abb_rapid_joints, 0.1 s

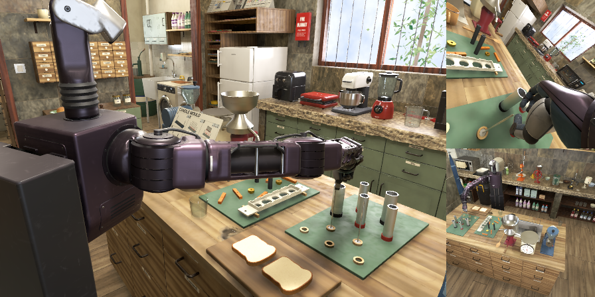R joints 84 48 -100 40 116 -38 -26, 655 -412 1074, 9 1 -100, 99 13 9, 7, tips 14 26 90, 15 53 91, 6 37 62, -8 34 56, -18 33 50. Torso joints 816. Base. Camera -341 -522 1537, 83 45 -33, 47 -88 -1
MoveAbsJ [83.6,47.9,-99.6,40.2,115.5,-37.7,-25.9], vmax, fine, tool0;
g_MoveTo 6.8;
Set_thumb [14.4,25.7,90.4];
Set_index [14.8,53.5,91.4];
Set_middle [5.7,36.6,62.1];
Set_ring [-8.2,33.5,55.6];
Set_little [-17.6,32.7,49.9];
Set_torso [816.2];
Set_base [0.0,0.0,0.0];

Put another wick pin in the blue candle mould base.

MoveAbsJ [79.4,46.1,-96.9,36.5,117.2,-36.2,-29.7], vmax, fine, tool0;
g_MoveTo 6.9;
Set_thumb [14.5,25.8,90.4];
Set_index [15.0,53.4,91.2];
Set_middle [5.7,36.7,61.6];
Set_ring [-8.2,33.5,55.5];
Set_little [-17.4,32.6,49.9];
Set_base [0.0,-0.1,0.0];
